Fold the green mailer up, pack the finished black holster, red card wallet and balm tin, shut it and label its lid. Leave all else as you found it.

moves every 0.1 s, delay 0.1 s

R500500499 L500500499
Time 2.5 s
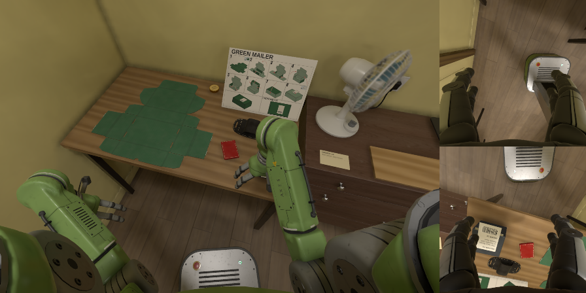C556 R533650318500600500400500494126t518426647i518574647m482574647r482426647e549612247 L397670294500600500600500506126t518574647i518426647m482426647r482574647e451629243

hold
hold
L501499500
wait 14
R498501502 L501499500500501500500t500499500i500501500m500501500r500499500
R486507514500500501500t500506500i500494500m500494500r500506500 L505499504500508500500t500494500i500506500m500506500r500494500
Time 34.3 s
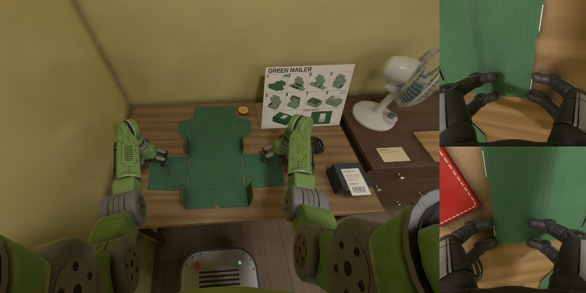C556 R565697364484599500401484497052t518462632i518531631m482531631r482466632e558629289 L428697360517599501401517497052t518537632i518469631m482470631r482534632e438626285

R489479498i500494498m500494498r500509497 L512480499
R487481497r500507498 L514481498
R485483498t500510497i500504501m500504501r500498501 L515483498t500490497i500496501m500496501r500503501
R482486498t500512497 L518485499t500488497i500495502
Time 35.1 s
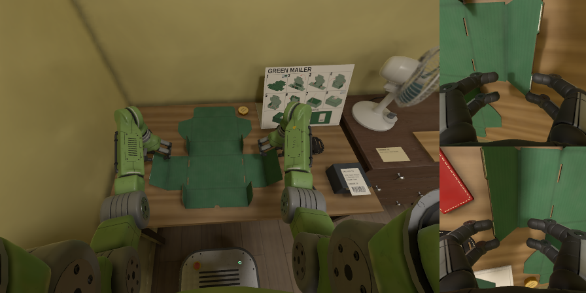C556 R556682365485599500401485496050t519465629i518530630m482530630r482470631e555627289 L436682361516599501401516497048t518534629i518470631m482470630r482530630e442623285

R474499497t500510501 L526498499t500494502
R474498497t500503504 L526498499t500499504
R474497497t500498505 L526498499t500503505
R473498497t500495505 L526498499t500506505
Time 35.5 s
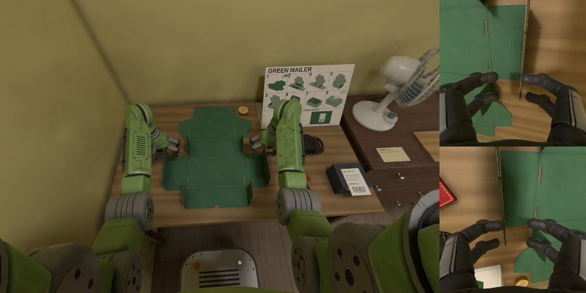C556 R546679364484599499401484497034t518480626i518531630m482531630r482469631e551627288 L446679360517599501401517497034t518520626i518470631m482470630r482530630e445623284

R475498497t500493504 L525498499t500507505
R484499498t500493502 L516499499t500507503
R498498499t500494501 L503498499t500506502
R520490500500500499500 L481491498500500501500t500504501
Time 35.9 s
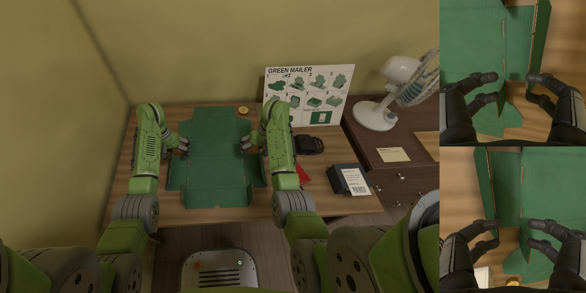C556 R537679363484599499401484497042t518473631i518531630m482531630r482469631e548628287 L455678360517599501402517497042t518528632i518470631m482470630r482530630e448624283

R539484501500500498500t500496500 L461484497500500502500t500503500
R550486501500500497500t500498500 L450486497500500503500t500502499
R550492500500500496500t500500499 L450492497500500504500t500500499
R532497500 L468497498t500499499
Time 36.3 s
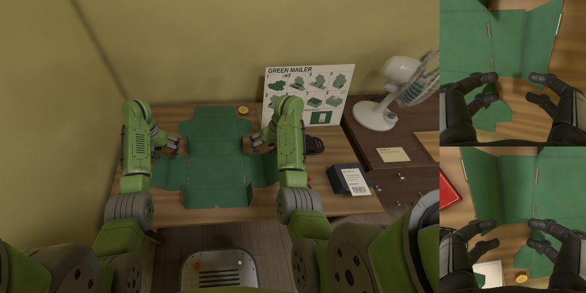C556 R551674363486599499401486497046t518468632i518531630m482531630r482469631e552625288 L441674360515599501401515497046t518532632i518470631m482470630r482530630e444622283

R511499500 L488499499
Lt500499499
R500499499
L501499499
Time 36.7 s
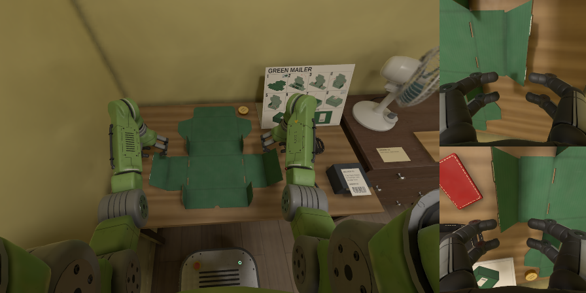C556 R559673364488599499401488497046t518469631i518531630m482531630r482469631e555624289 L433673360513599500401513497045t518531631i518470631m482470630r482530630e441621284

hold
L501499499
hold
hold
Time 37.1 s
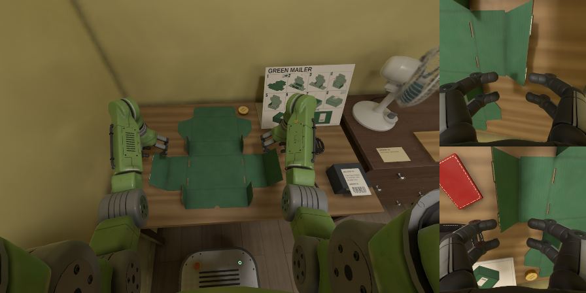C556 R559673364488599499401488497046t518469631i518531630m482531630r482469631e555624289 L433673360512599501401512497045t518531631i518470631m482470630r482530630e441621284

L500499499
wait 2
R501502488t500496505i500507507m500507507r500493507 L500502488t500503503i500495504m500494505r500505505
R502506478t500491511i500512515m500512515r500488514 L500506478t500507509i500493510m500490512r500510512
R502508474t500487514i500513514m500513514r500487514 L500508473t500514516i500490514m500490514r500510514
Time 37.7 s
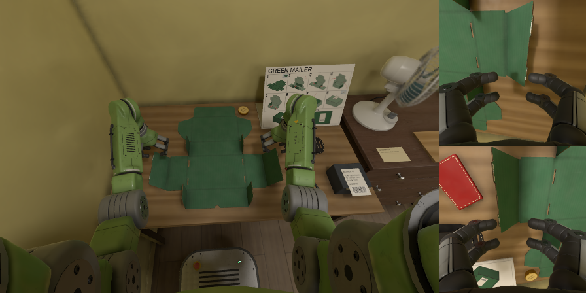C556 R559674362488599499401488497048t518468632i518532632m482532632r482468632e555625287 L433674358512599501401512497046t518531631i518469632m482469631r482531631e442621282

R501509476501499501500i500508509m500508509 L500510475i500493510m500494510
R500515482 L500515481i500492507m500494506r500506506
R500521489t500497502 L501521489t500504502i500495503
R498525495t499500500 L503525495t500501499r500503501
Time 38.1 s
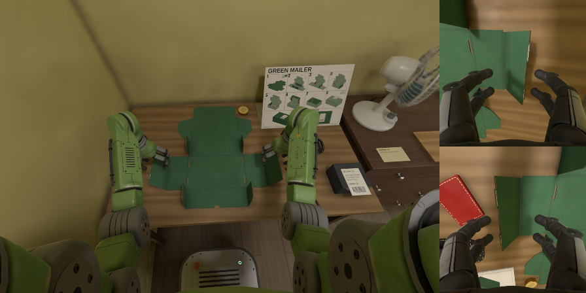C556 R560678353487599500401487496074t519456646i518546646m482546646r482455646e554630278 L433678349512599501401512497071t518545647i518458645m482458645r482543645e443626274

R495526498t500499500 L506526498t500500499
R488520498 L512520500
R481512498 L519512500
R476506497 L524506499
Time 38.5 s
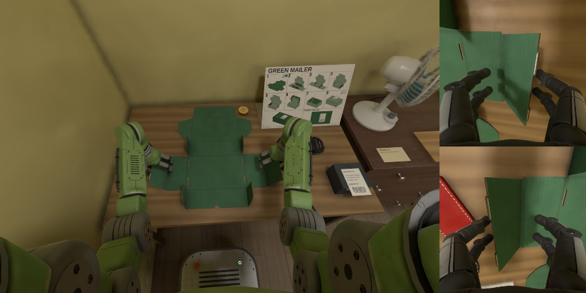C556 R557689351487599500401487496075t518455647i518546647m482545646r482455646e553633275 L436689347512599500401512497076t518546647i518454647m482454647r482545647e444629271

R474502498 L526503499
R473501498 L526501500
R476500498 L524500500
R485501498 L516500500
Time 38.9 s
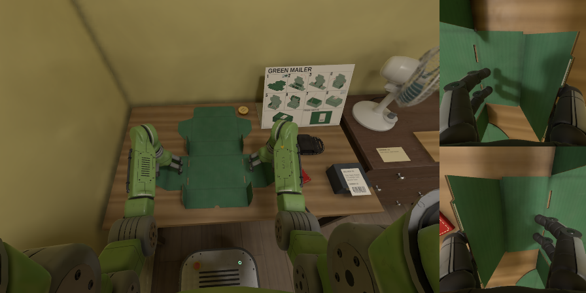C556 R547690351488599500401488496075t518454647i518546647m482545646r482454646e550634274 L446691348512599501401512497076t519546647i518454647m482454647r482546646e447631271

R493499499t500501500 L507498500
R493488499500500500500 L506488499500500500500r500498501
R489478499500500499500i500498500m500498500 L510478499500500501500t500496500i500504500m500504500r500494501
R485473498500500498500t500506500i500493500m500492500r500508500 L515473500500500502500t500492500i500510500m500510500r500488500
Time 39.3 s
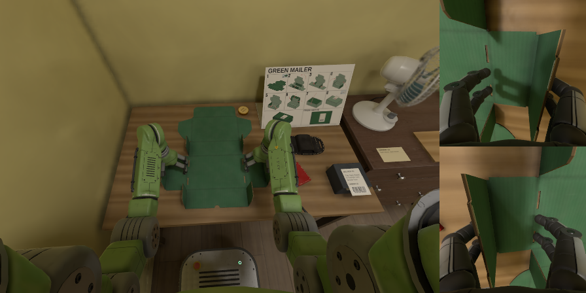C556 R542689351488599500401488497077t518452647i518546647m482545646r482452646e549634274 L451689348511599501401511497078t519548647i518454647m482454647r482548646e449630270

R482474498500500498500t500509500i500489500m500488500r500513500 L518474500500500502500t500489499i500513499m500514499r500484499
R478477498500500498500t500508500i500492500m500492500r500511500 L522477500500500502500t500492499i500507499m500508499r500489499
R475480498500500498500 L525481500499500502500t500494499i500504499m500504498
R473485498499500498500i500500499m500500499r500505500 L527485500499500502500t500498500i500498500m500498499r500496500
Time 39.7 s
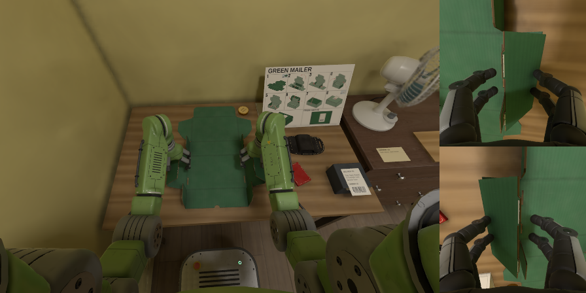C556 R535678351492600501400492497065t518456647i518537647m482536647r482457646e546631275 L458678348508600501400508496060t519541646i518465646m482466646r482541646e451628271

R471489498499500498500t500502500i500502499m500502499r500503500 L529488500t500501501i500495501m500493501r500498500
R469492498t500499500i500506500m500506500r500502500 L531492500499501501500t500503501i500493501m500492502r500499501
R471495498500500499500m500507501r500501500 L529496500499501501500i500494500r500499500
R482498498t500498500i500505501 L519499500500500501500t500502500i500496500m500496500r500499500
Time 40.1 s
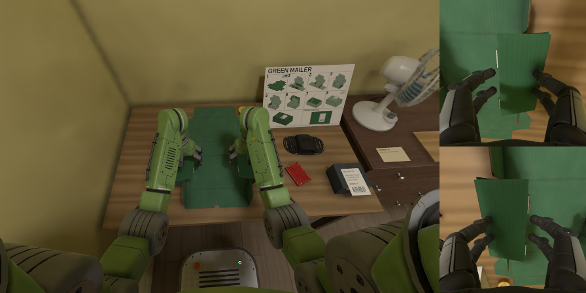C556 R523673351496600501400496497064t518458647i518538646m482537646r482456646e542629277 L470673349504600500400504496064t519541647i518461647m482461646r482544646e455626274

R496498499m500503500 L504498499500500499500t500503500i500495500m500495500r500501500
R516485500499500503500i500502500m500502500r500502500 L484485498500500497500t500503500
R532469500499500505500t500499500 L468469498500500495500
R537459500500500506500t500501500i500499498m500498498 L463459498500500494500t500501500r500499500
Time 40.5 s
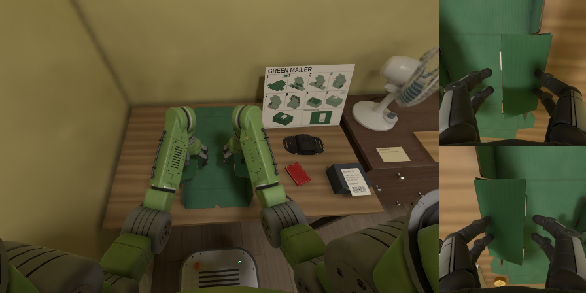C556 R521670350496600500400496497071t518456647i518543647m482543647r482456646e542628278 L472670348504600500400504496073t519545647i518456647m482456647r482546646e456625274

R533460496500500506500t500499500i500501500m500501500 L467459496500500494500
R517476481500500507500r500500501 L487475493
R499495465499500507500i500503501m500504501r500498501 L508495491
R487507454499500507500r500498500 L522508489
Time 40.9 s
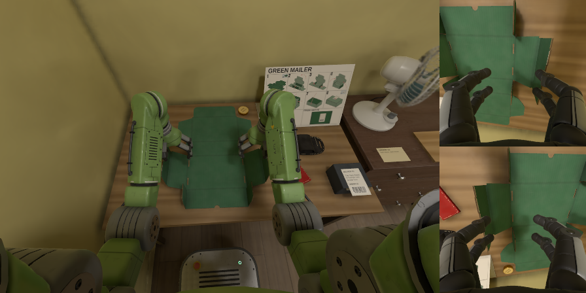C556 R533656347486599501401486497072t518455647i518544646m482544646r482456646e547622275 L461655347512599501401512496075t519546647i518455647m482455647r482546646e451618273

R484511453499499507500m500501500 L525511489500500501500
R489508469 L517508492
R495503488499500502500
R499501498
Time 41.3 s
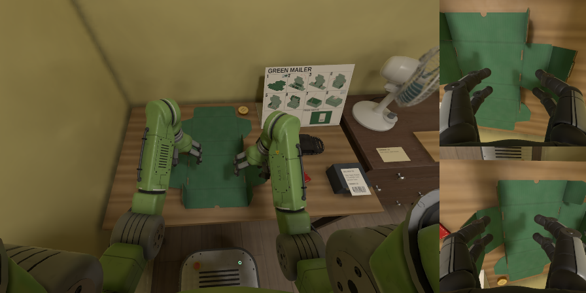C556 R527659331478598500403478496074t518455647i518545647m482545647r482454646e548627260 L469659344511599501401511496075t519546647i518455647m482455647r482545646e453621271

R500501500
hold
hold
hold
